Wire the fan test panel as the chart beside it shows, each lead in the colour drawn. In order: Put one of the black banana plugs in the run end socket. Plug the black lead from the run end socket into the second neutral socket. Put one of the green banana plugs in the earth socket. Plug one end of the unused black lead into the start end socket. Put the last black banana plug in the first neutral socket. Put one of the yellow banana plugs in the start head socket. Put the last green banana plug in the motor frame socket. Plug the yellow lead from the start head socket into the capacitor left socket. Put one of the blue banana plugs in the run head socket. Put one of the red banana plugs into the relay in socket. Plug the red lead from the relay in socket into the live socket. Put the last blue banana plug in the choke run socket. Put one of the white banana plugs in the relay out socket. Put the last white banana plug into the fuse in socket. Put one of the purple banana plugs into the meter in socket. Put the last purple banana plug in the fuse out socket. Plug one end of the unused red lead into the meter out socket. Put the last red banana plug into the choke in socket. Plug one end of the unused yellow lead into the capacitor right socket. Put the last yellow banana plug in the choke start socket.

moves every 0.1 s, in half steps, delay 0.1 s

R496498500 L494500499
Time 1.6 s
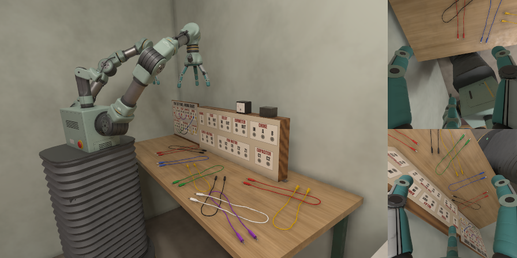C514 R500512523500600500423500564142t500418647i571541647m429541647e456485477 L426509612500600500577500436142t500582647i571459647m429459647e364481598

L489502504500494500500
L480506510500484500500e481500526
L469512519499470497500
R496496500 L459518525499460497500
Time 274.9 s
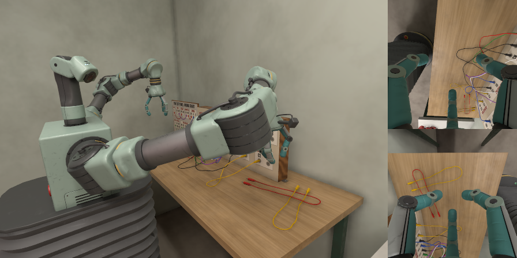C514 R560569409520598500402520496036t500473647i523513647m478513647e519527346 L449547541502600506529493595094t500555646i548472647m452473647e381510542

R579578544503478484500t500508497i490494496m510494496
R579578544503478484500t500503500i497498500m502499500
R579578544503476484500t500507497i492495496m508495496
R581576545505478485500t500517492i480489487m519489488
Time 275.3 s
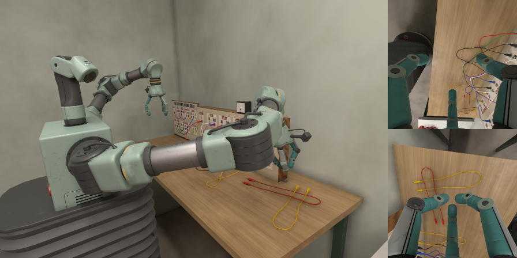C514 R573583416528596504405528483013t500484645i512507645m488507645e523539353 L449547541502600506529493595094t500555646i548472647m452473647e381510542

R581576545505478485500t500501499i497499499m502499499
R581574545505478485500t500507497i489494494m511494494
R582574547505476485500t500493503i507505504m493505504
R583570548505476485500t500499501i500501501m500501501
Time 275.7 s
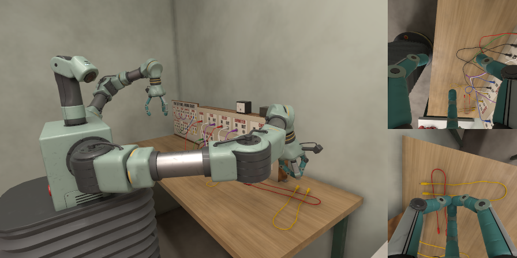C514 R587596424534593510411536472000t500490643i506503643m493503643e526550361 L449547541502600506529493595094t500555646i548472647m452473647e381510542

R583568550507478486500t500495503i506504504m494504504
R576560545508478484500
R565550540508478484500i504502502
R551538528507480486500
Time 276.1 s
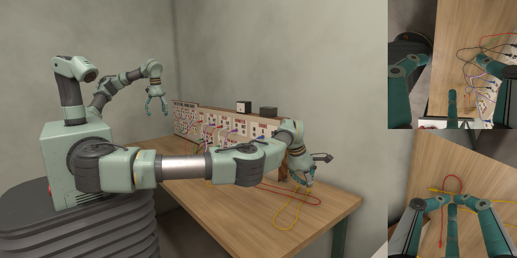C514 R601607432539590518418543462010t500486646i511506646m489506646e526559374 L449548541502600506529493595094t500555646i548472647m452473647e381510542

R536526521506482487500
R522514510
R509504504
hold
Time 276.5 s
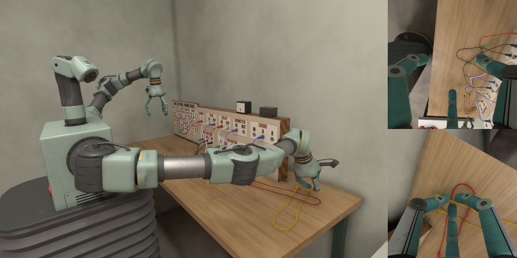C514 R609613437542587525425549455012t500485647i512507647m488507647e525562382 L449548541502600506529493595094t500555646i548472647m452473647e380510542

hold
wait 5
R495496496
hold
hold
